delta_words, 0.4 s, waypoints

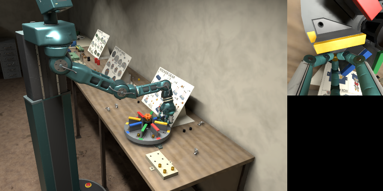R 157 809 1343, -9 98 19, -55 -21 81, 10, tips 0 -13 151, 12 7 151, -12 7 151. Base. Camera 878, 1 42 91, 100 -3 0

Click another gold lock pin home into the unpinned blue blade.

R left 2 down 12 away 1 tipaway 0 close 10t500516491i479487486m521486485
